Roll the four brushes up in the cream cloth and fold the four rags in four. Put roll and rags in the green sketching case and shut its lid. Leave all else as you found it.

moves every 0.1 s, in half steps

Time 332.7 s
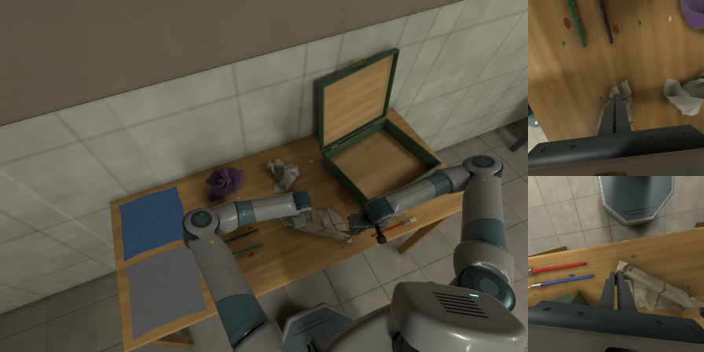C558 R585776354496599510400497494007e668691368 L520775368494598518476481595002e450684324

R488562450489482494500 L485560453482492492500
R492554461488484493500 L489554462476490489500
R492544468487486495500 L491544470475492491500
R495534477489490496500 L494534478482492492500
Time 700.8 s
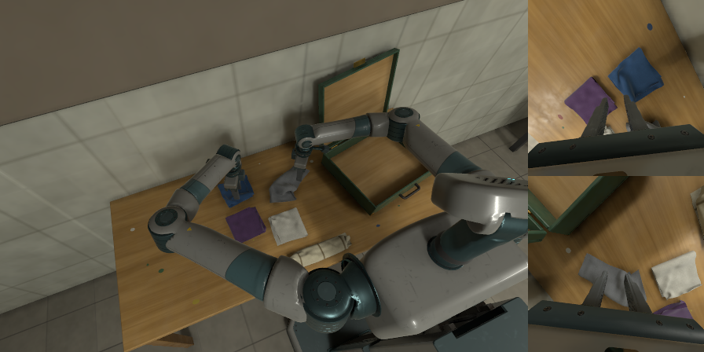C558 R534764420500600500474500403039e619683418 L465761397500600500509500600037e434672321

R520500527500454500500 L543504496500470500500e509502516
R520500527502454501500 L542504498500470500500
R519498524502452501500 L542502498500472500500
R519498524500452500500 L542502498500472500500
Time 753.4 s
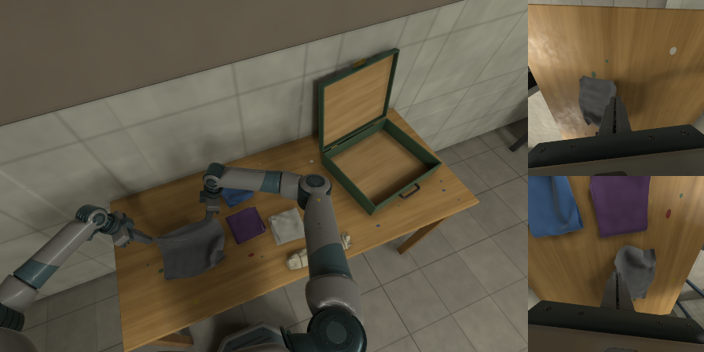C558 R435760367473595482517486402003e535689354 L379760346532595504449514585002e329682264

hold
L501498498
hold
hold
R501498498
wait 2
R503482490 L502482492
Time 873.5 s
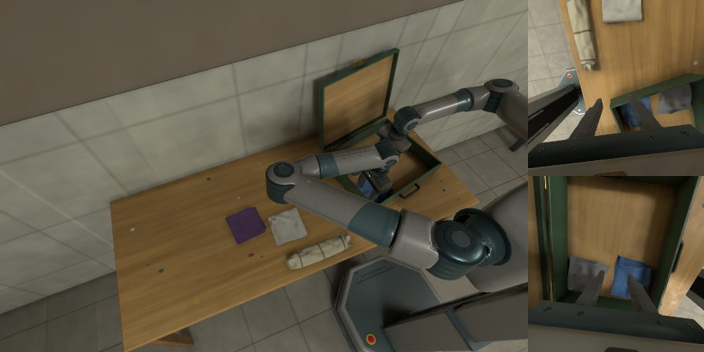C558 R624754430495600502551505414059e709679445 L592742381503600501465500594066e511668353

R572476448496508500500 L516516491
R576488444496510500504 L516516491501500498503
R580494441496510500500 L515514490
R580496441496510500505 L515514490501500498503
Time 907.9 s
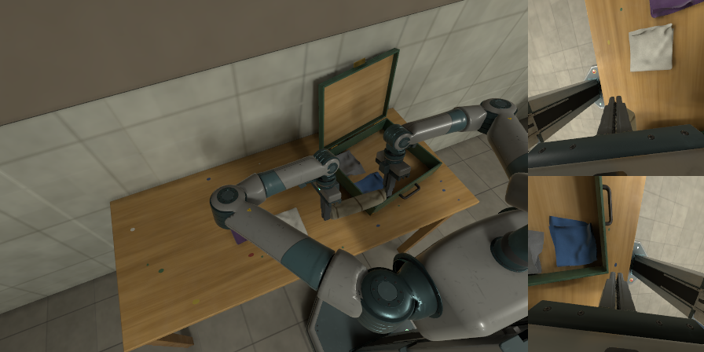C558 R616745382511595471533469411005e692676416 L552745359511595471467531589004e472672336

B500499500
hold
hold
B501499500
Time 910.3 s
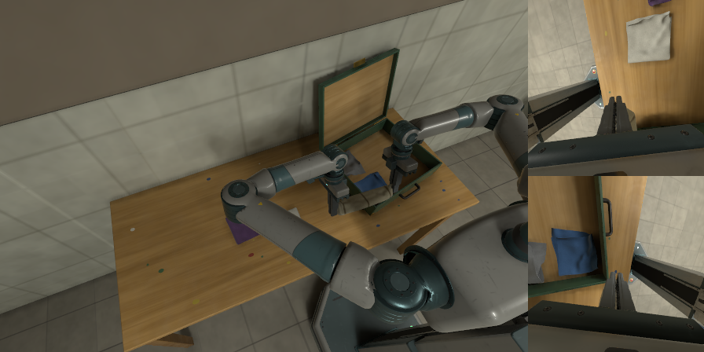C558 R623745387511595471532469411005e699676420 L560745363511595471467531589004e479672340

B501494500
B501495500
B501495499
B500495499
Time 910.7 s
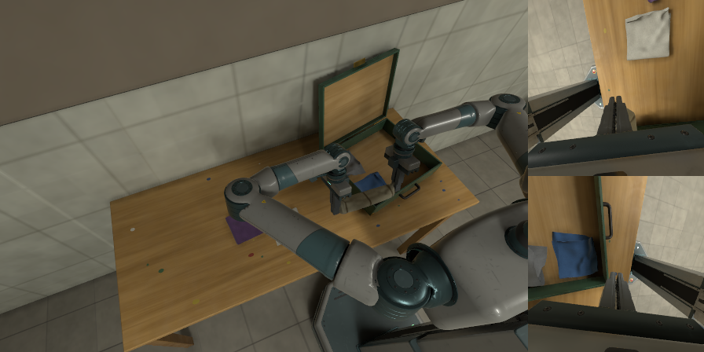C558 R625745388511595471532469411005e701676421 L562745365511595471467531589004e482672342

B500496500
B501496500
B501496500
B500496500
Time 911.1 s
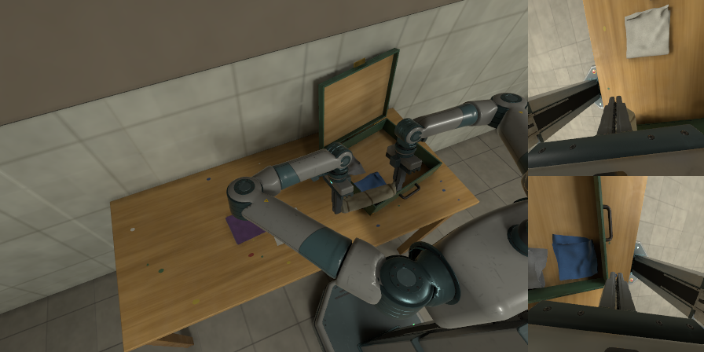C558 R627745389511595471532469411005e703676422 L563745365511595471467531589004e483672342

B500497500
B501497500
B501497500
hold
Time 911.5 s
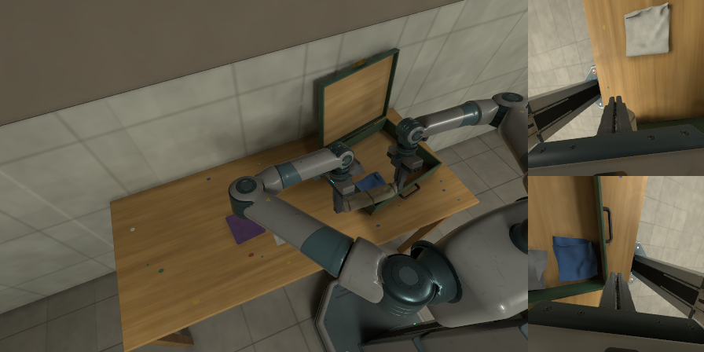C558 R628745389511595471532469411005e704676423 L565745366511595471467531589004e484672343

B500498500
hold
hold
hold
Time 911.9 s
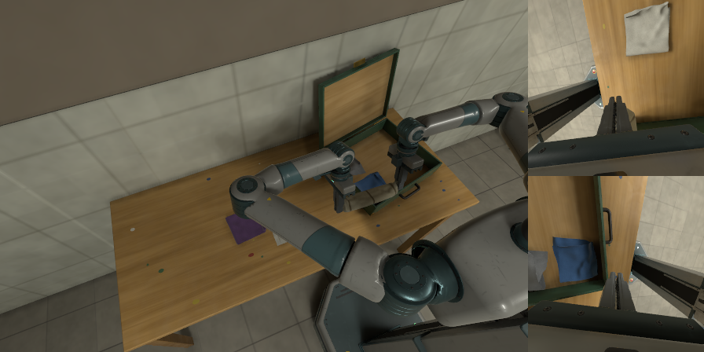C558 R629745389511595471532469411005e705676423 L565745366511595471467531589004e485672343

hold
B500499500
hold
B500499500
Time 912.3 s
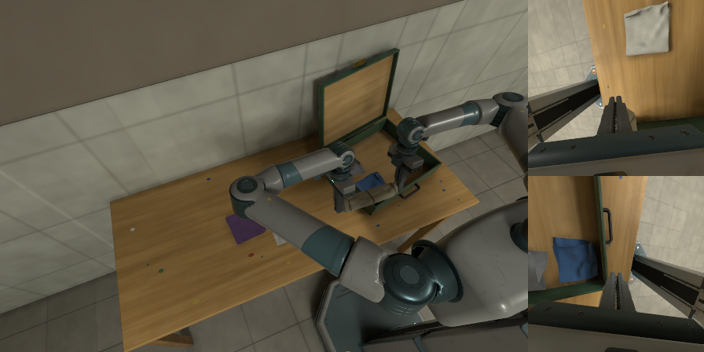C558 R629745390511595471532469411005e705676423 L565745366511595471467531589004e485672343

B501498500
hold
B500498500
B500497500
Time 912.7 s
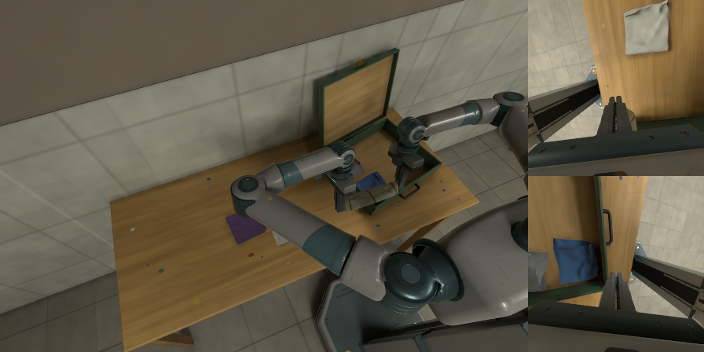C558 R629745390511595471532469411005e706676424 L566745367511595471467531589004e486672344

B501496500
B501496500
B500496500
B500496500
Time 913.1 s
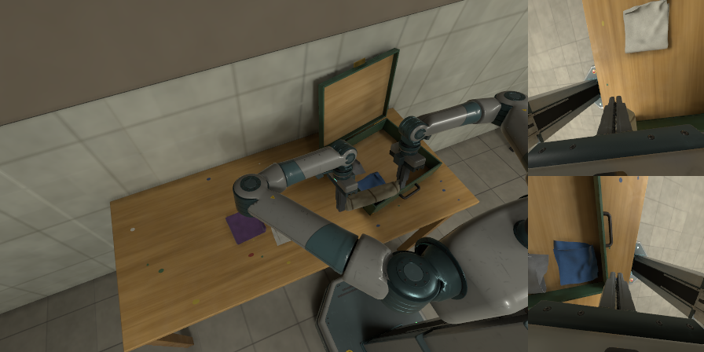C558 R631745391511595471532469411005e707676424 L568745368511595471467531589004e487672345

B501496500
B501496500
B501495500
B501495500
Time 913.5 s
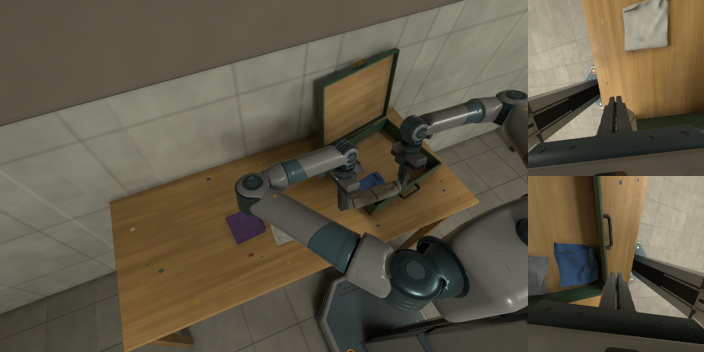C558 R633745392511595471532469411005e709676425 L569745369511595471467531589004e489672346

B501495500
B501495500
B501495500
B501495500
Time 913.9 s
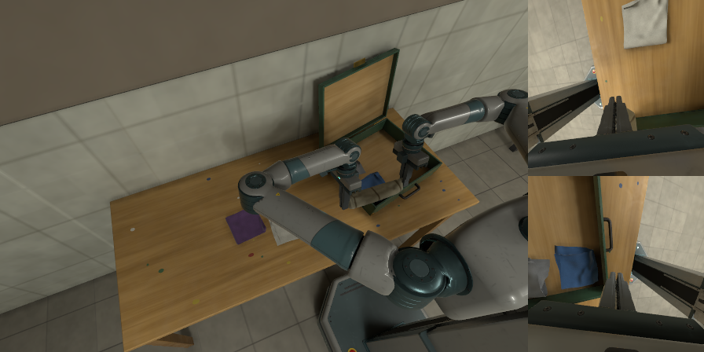C558 R635745393511595471532469411005e711676427 L571745370511595471467531589004e491672347

B500494500
B500494500
B501495500
B501495500
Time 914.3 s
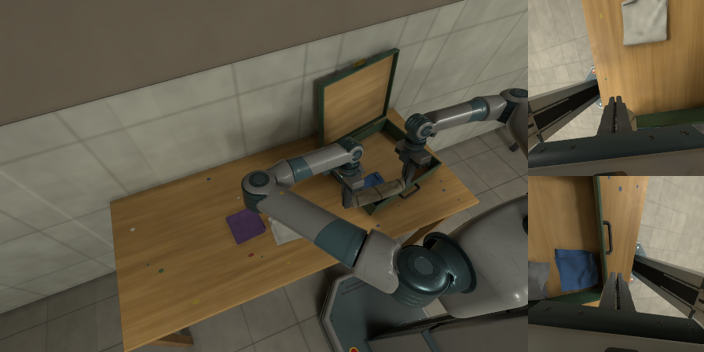C558 R637745394511595471532469411005e713676428 L573745371511595471467531589004e493672348

B501495500
B501495500
B501495499
B501495499
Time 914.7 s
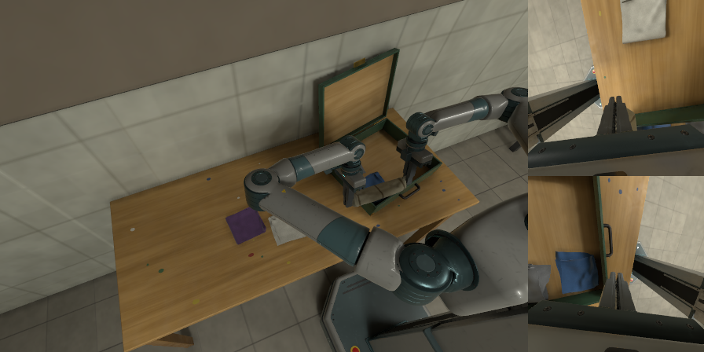C558 R639745395511595471532469411005e715676429 L575745372511595471467531589004e495672349

B501496500
B500496500
B500497500
B500497500
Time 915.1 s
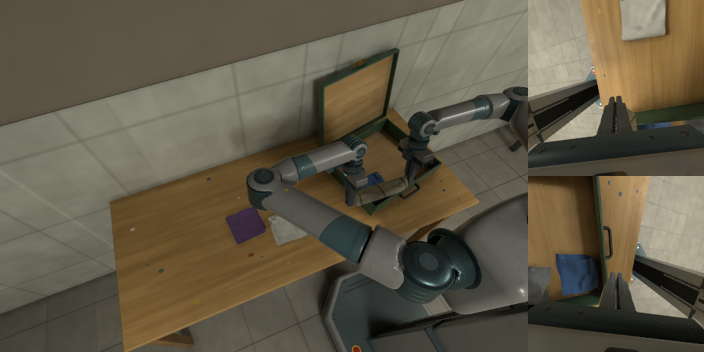C558 R640745396511595471532469411005e716676429 L577745373511595471467531589004e497672350

B501497500
B501497500
hold
B500498500
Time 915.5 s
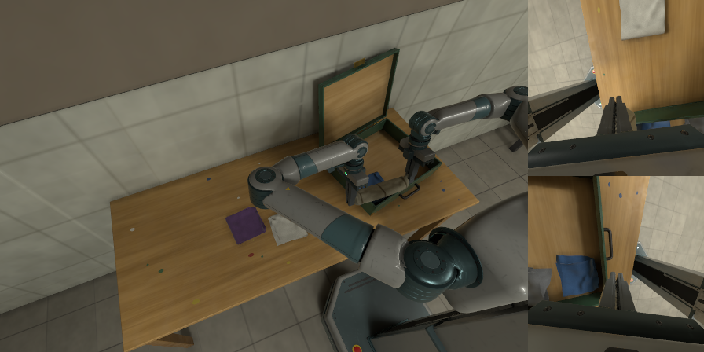C558 R641745397511595471532469411005e717676430 L578745374511595471467531589004e498672350

hold
hold
hold
B500499500
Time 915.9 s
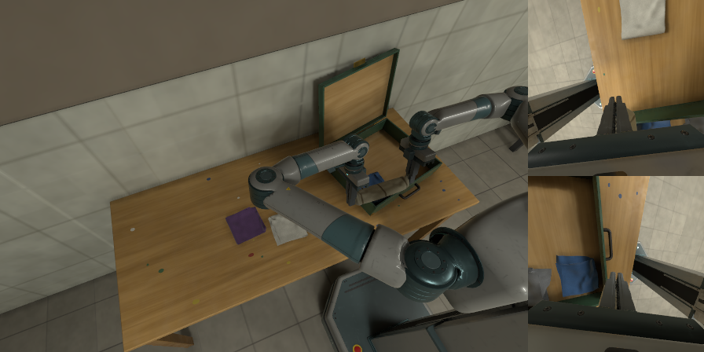C558 R642745397511595471532469411005e718676430 L578745373511595471467531589004e498672351

hold
hold
B500499500
B500498500
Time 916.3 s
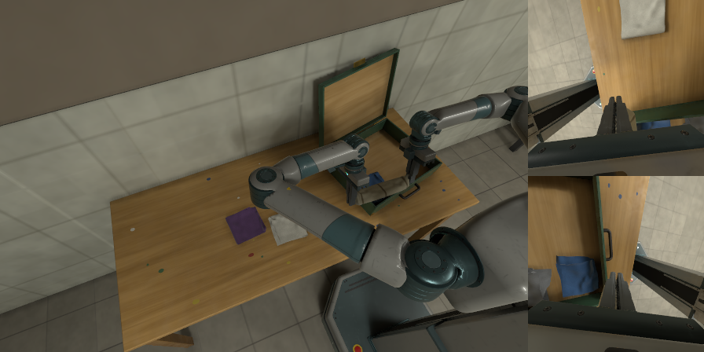C558 R642745397511595471532469411005e718676430 L578745374511595471467531589004e498672351

B501498500
B501498500
B500497500
B500497500
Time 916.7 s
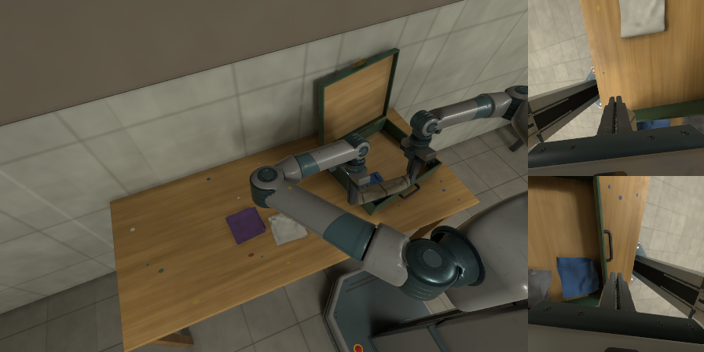C558 R643745397511595471532469411005e719676431 L579745374511595471467531589004e499672351

B501496500
B501496500
B501496500
B501496500
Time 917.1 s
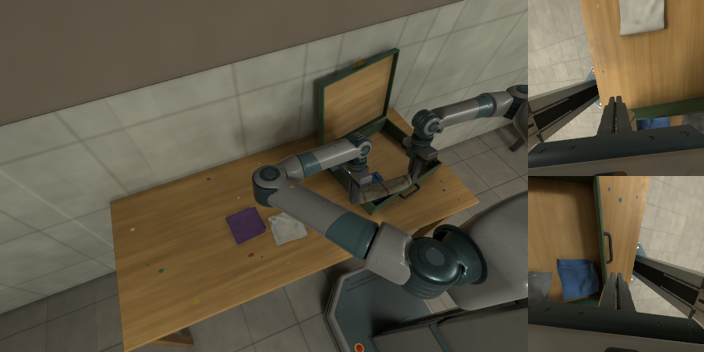C558 R644745398511595471532469411005e720676432 L581745375511595471467531589004e501672352

B500495500
B500495500
B501495500
B501495500
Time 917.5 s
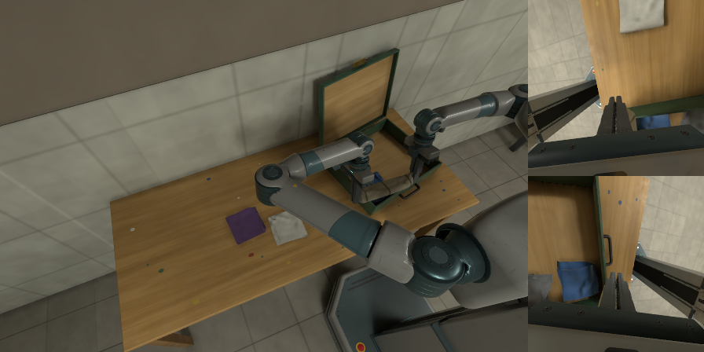C558 R646745399511595471532469411005e722676433 L583745376511595471467531589004e503672353

B501495500
B501495500
B501495500
B501494500
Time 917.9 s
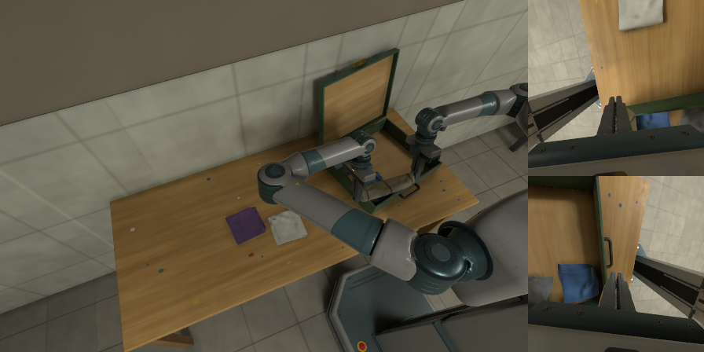C558 R648745400511595471532469411005e724676434 L585745377511595471467531589004e504672354

B501494500
B501495500
B500495499
B500495499
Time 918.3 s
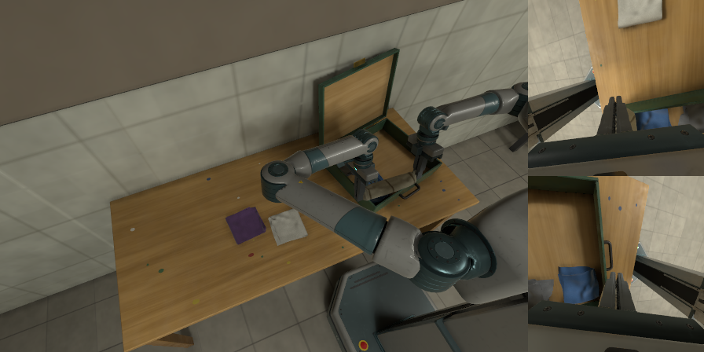C558 R651745402511595471532469411005e727676435 L587745378511595471467531589004e507672356

B501495500
B501496500
B501496500
B501496500
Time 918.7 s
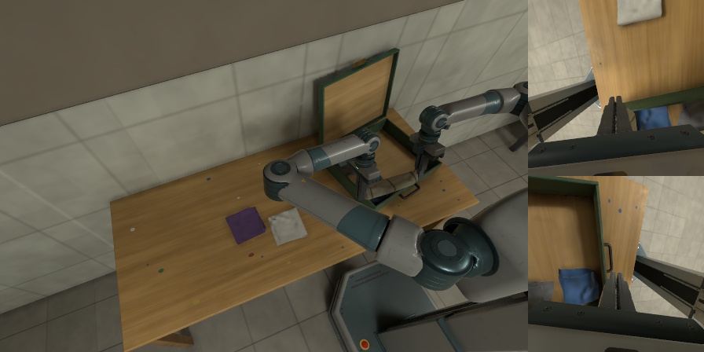C558 R652745403511595471532469411005e728676436 L589745379511595471467531589004e508672357

B501496500
B500496500
B500497500
B500497500
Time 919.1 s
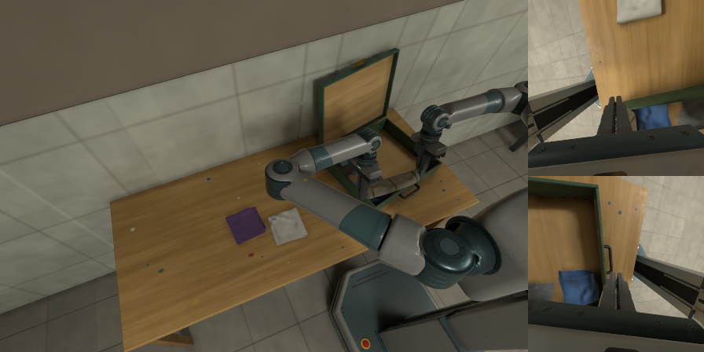C558 R654745403511595471532469411005e730676436 L590745380511595471467531589004e510672357

B501497500
hold
B500499500
hold
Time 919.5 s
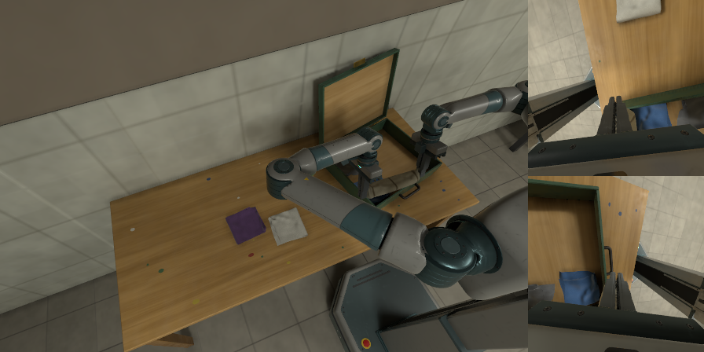C558 R654745404511595471532469411005e731676437 L591745381511595471467531589004e511672358

B500499500
hold
hold
hold
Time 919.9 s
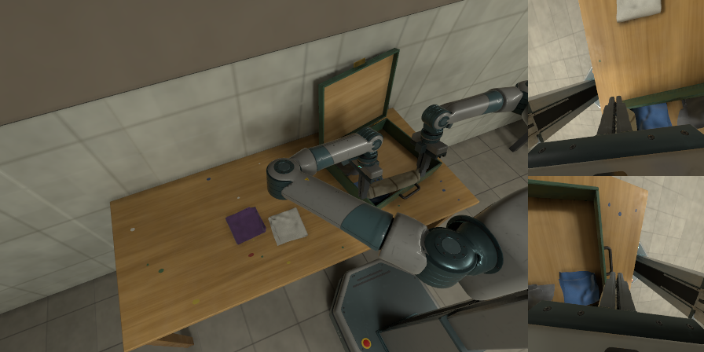C558 R655745404511595471532469411005e731676437 L591745381511595471467531589004e511672358

B500499500
B500498500
hold
B501498500
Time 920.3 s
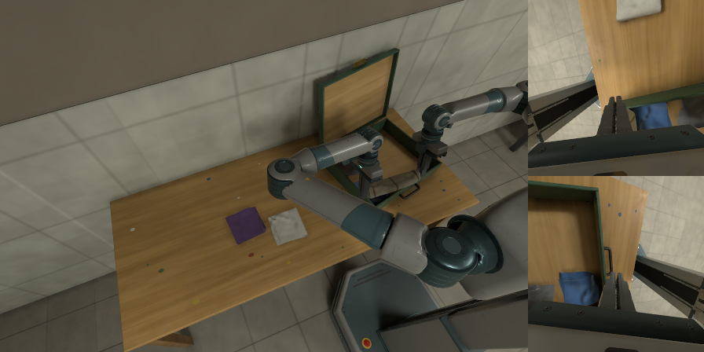C558 R655745404511595471532469411005e731676437 L592745381511595471467531589004e511672358

B501497500
B501497500
B500497500
B500496500
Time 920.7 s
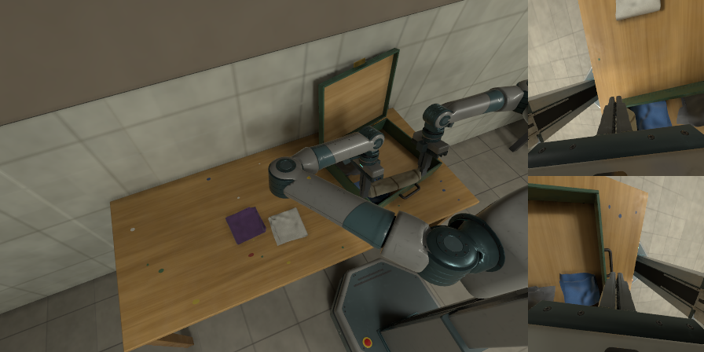C558 R656745405511595471532469411005e732676438 L593745382511595471467531589004e512672359

B501496500
B501496500
B501495500
B501495500
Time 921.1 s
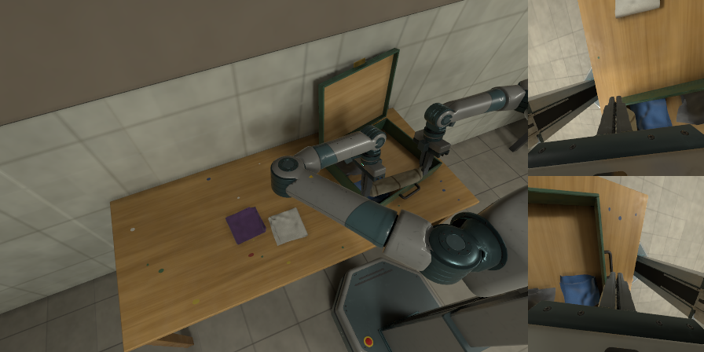C558 R658745406511595471532469411005e734676439 L594745383511595471467531589004e514672360

B501495500
B500495500
B500495500
B501495500
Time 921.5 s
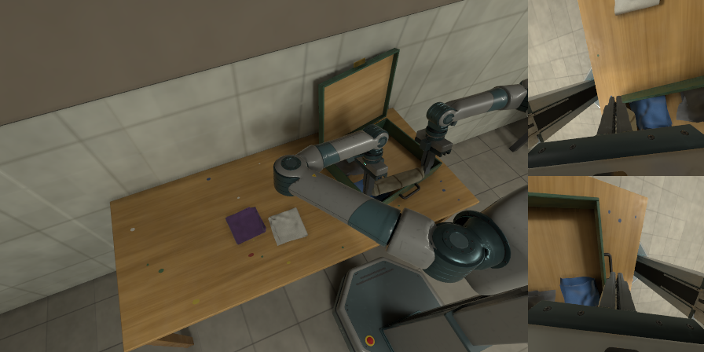C558 R660745407511595471532469411005e736676440 L597745383511595471467531589004e516672361

B501495500
B501495500
B501495500
B501494500
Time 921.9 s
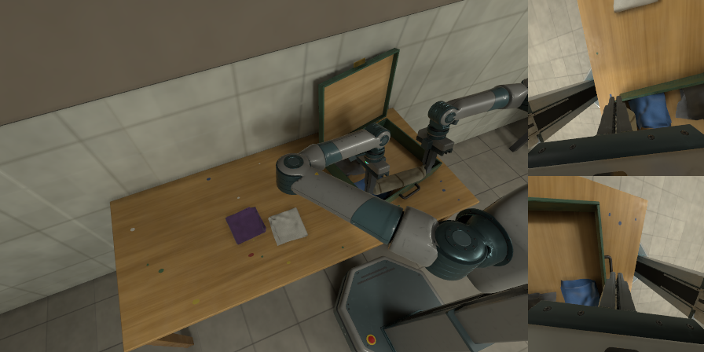C558 R662745408511595471532469411005e738676441 L598745385511595471467531589004e518672362

B501494500
B501495500
B501495500
B500495500
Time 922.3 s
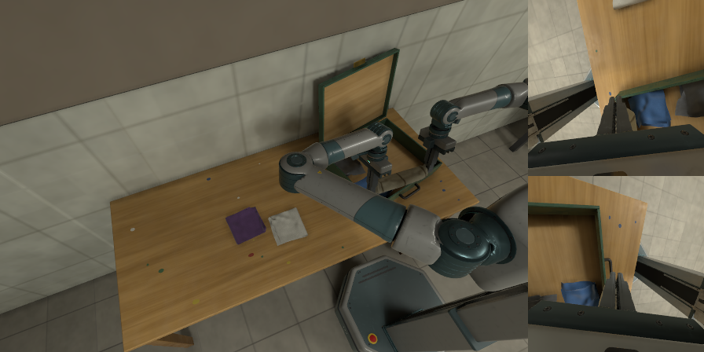C558 R664745409511595471532469411005e740676442 L601745386511595471467531589004e520672363

B500496500
B501496499
B501496499
B501496500
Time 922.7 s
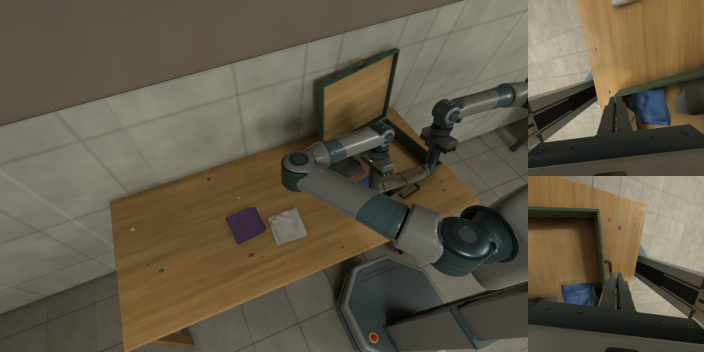C558 R666745410511595471532469410005e742676443 L602745387511595471467531589004e522672364

B501496500
B500497500
B500498500
B500498500
